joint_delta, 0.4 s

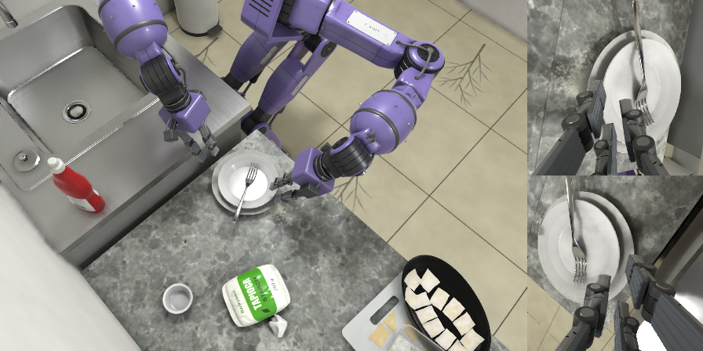R joints 151 14 -105 79 -39 48 48, 438 350 117, -18 35 -92, 41 -82 -39, 12. L joints -30 63 64 108 113 -75 23, 344 532 78, 41 -39 -82, 49 -67 56, 12. Torso joints 334. Camera 660 854 1044, -28 -35 -90, -81 58 3

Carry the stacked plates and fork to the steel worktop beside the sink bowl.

R500501500500500501499500 L585432443329640380318500
